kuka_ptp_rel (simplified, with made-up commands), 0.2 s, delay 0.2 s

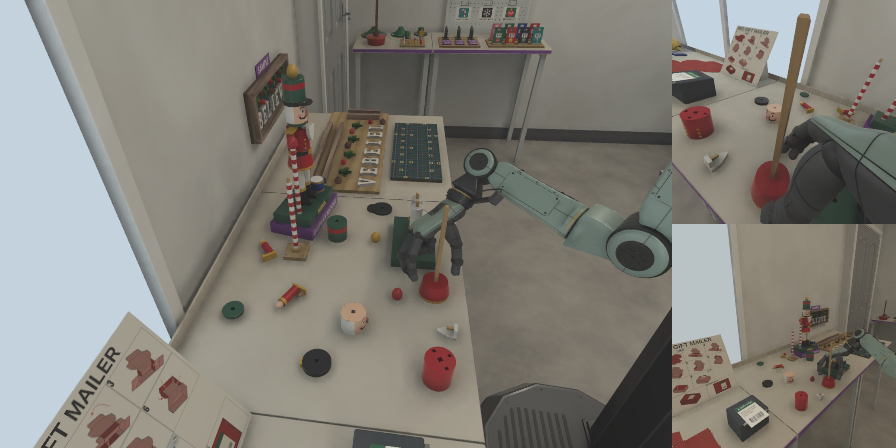R joints 38 -1 100 44 -93 -42, 457 -84 57, -12 40 -91, 95 30 0, 81, tips 19 6 149, 31 106 150, 8 106 150, -14 48 79. Torso joints 732. Base. Camera 514 651 739, 18 -77 -61, -98 -20 -3

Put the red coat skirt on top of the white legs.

PTP_REL {A1 -0.38, A2 -0.50, A3 -1.30, A4 -0.08, A5 1.55, A6 -0.96}
GRIP(80.7)
